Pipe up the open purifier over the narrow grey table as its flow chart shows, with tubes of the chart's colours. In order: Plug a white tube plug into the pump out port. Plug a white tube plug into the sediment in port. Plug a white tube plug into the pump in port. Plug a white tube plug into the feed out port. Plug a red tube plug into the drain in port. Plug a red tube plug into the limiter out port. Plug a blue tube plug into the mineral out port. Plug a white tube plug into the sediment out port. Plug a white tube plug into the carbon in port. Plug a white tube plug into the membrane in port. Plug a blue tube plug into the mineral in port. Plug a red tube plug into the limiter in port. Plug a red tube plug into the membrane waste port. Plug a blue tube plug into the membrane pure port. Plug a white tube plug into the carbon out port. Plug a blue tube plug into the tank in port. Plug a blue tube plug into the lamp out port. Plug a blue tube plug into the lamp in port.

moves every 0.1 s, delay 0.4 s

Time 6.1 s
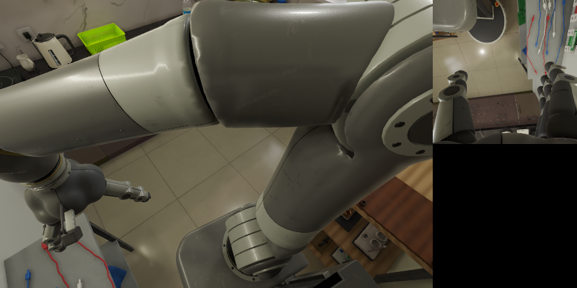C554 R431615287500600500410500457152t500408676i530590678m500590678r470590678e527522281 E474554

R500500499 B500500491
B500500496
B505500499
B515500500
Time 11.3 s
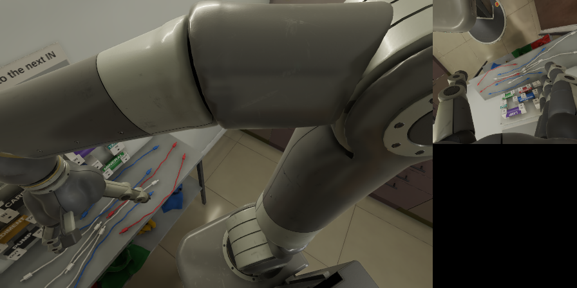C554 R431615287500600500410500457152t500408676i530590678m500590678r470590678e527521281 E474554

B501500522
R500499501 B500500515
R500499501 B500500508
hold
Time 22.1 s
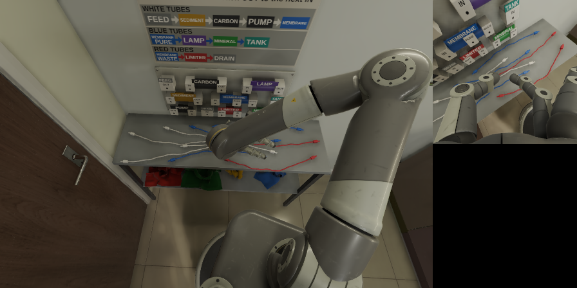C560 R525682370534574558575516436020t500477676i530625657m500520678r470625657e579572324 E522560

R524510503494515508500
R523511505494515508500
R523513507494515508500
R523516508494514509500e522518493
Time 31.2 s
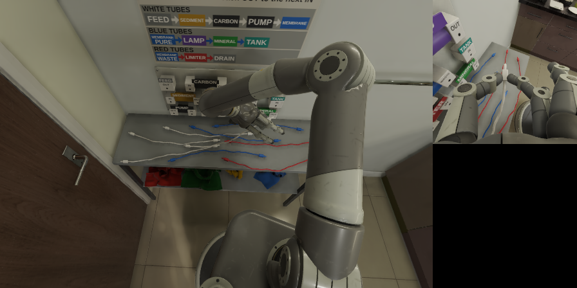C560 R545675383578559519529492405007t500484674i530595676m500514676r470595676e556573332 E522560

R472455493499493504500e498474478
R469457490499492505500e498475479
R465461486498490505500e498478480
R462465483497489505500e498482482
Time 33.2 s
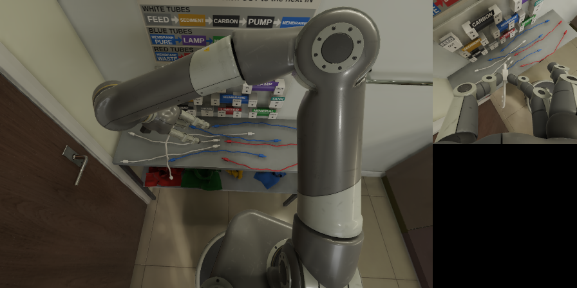C560 R462642357529580553577513438007t500484674i530595676m500514676r470595676e536550317 E522560

R481547520502493501500e487541521
R484547524501492499500e491543520
R487546527500490498500e495543518
R489545530499489497500e500543516
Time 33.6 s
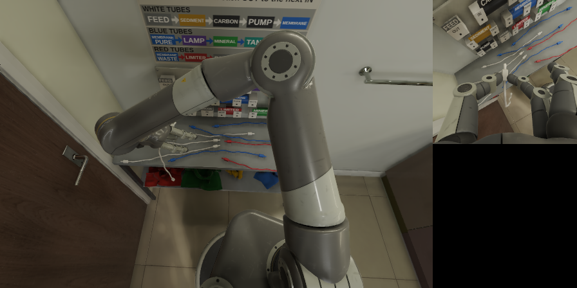C560 R449662361522577560579521443007t500484674i530595676m500514676r470595676e524563325 E522560

R492544533498488496500e502542514
R493544535498487495500e503542512
R494543535499487494500e503542510
R495542535499487494500
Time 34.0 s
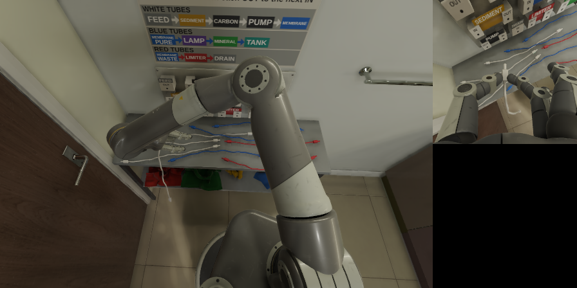C560 R442683371517576562587519454007t500484674i530595676m500514676r470595676e518582333 E522560

R496541537499487494500
R496539539500488495500
R498534543500491496500
R500528546500493497500
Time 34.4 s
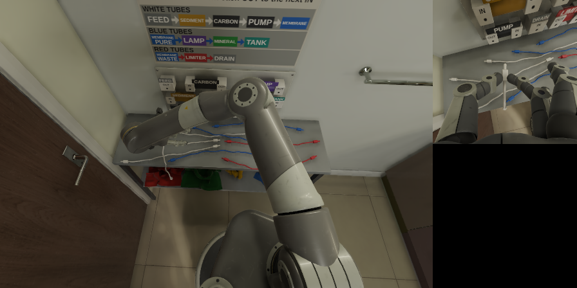C560 R438702386512577563595509470007t500484674i530595676m500514676r470595676e517601338 E522560

R501519541501495499500e497527499
R503511533501497500500
R504505522
R503501513
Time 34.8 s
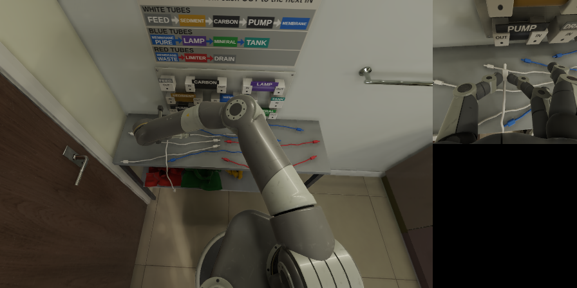C560 R436718404509577563599501485007t500484674i530595676m500514676r470595676e514616339 E522560

hold
R501500502
hold
hold
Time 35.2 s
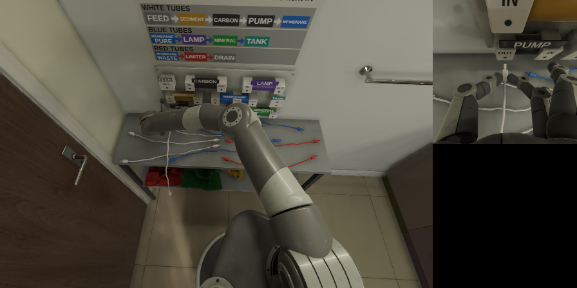C560 R436722416507577564599500488007t500484674i530595676m500514676r470595676e512623338 E522560

hold
hold
hold
hold
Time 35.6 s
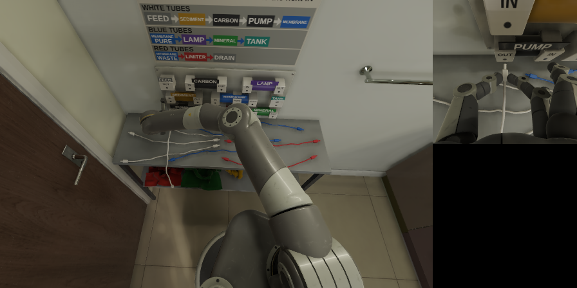C560 R436722417507577564599500488007t500484674i530595676m500514676r470595676e512624338 E522560

hold
hold
hold
hold
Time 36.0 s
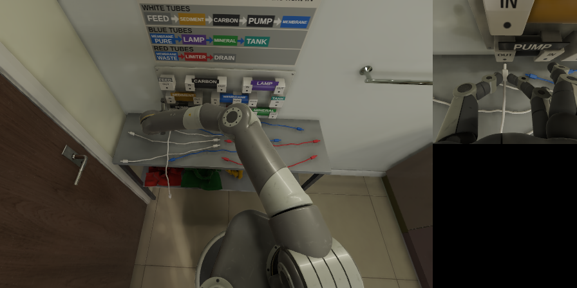C560 R436722417507577564599500488007t500484674i530595676m500514676r470595676e512624338 E522560

hold
hold
hold
hold
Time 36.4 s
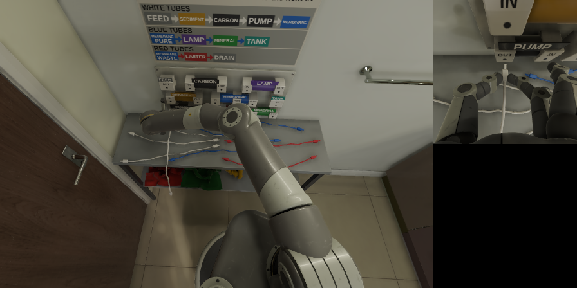C560 R436722417507577564599500488007t500484674i530595676m500514676r470595676e512624338 E522560

hold
hold
hold
hold
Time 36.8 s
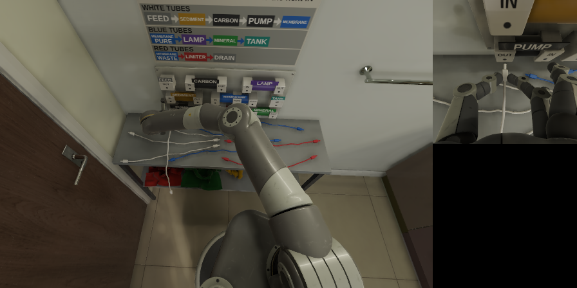C560 R436722417507577564599500488007t500484674i530595676m500514676r470595676e512624338 E522560

hold
hold
hold
hold
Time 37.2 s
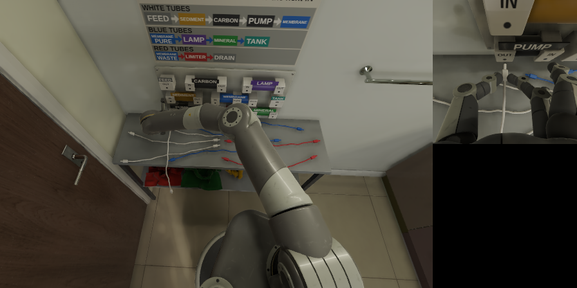C560 R436722417507577564599500488007t500484674i530595676m500514676r470595676e512624338 E522560

hold
hold
R500499504499502500500
R499499507497503500500
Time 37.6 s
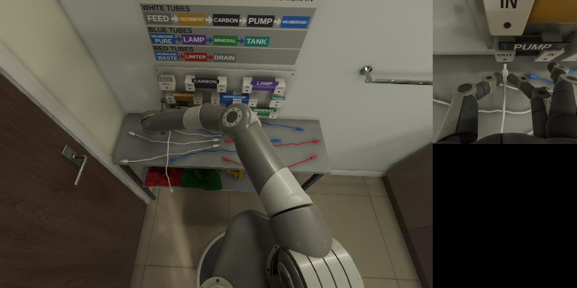C560 R436722417507577564599500488007t500484674i530595676m500514676r470595676e512624338 E522560

R499500507
R500500505
R501499505
R501500505
hold
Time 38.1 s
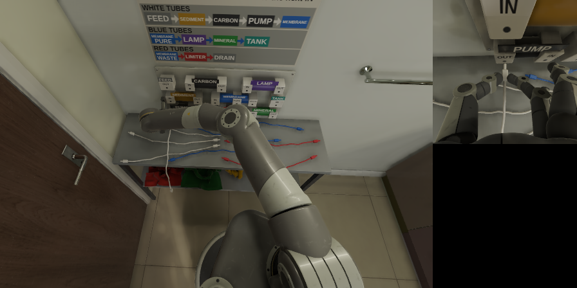C560 R436722418508577563599500486007t500484674i530595676m500514676r470595676e510625337 E522560

hold
R501499501
hold
hold
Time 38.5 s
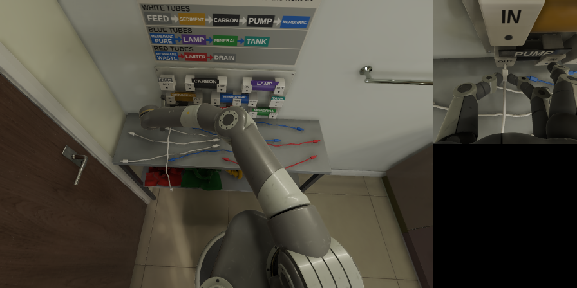C560 R436722421509578561599500486007t500484674i530595676m500514676r470595676e509626337 E522560

R501500500507500499500
R501500500514499498500
R501500499516499498500
R501499499517499498500
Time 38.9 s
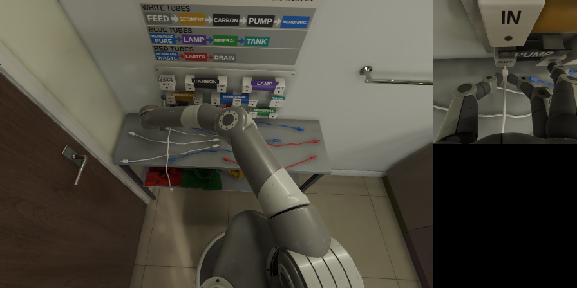C560 R436722421509578562599500486007t500484674i530595676m500514676r470595676e509626337 E522560

R501499500517499498500
R502500500517499498500
R500500500517499498500
R500501500515499498500e491517492
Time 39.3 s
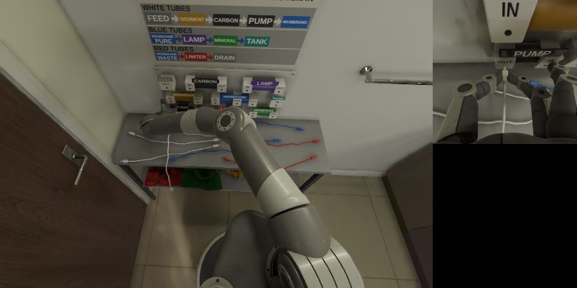C560 R436722421510567573599500487007t500484674i530595676m500514676r470595676e508625336 E522560

R500499503509499499500
R501498506
R501499507500500500500
R501500509
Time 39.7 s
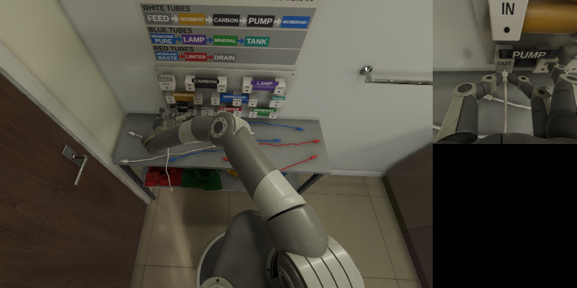C560 R437722421510550586599500488007t500484674i530595676m500514676r470595676e503629334 E522560

R501500509
R501500508
R502501509
R502501510
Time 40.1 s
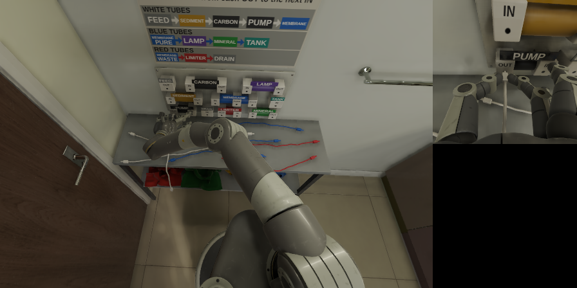C560 R436723422509541591599500490007t500484674i530595676m500514676r470595676e502634333 E522560

R502501510
R502501511
hold
R502500510
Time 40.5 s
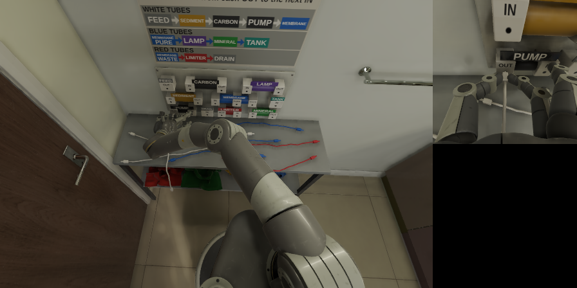C560 R436724423510541591599500490007t500484674i530595676m500514676r470595676e502634333 E522560

R502499505
R502498500
R500499500
hold
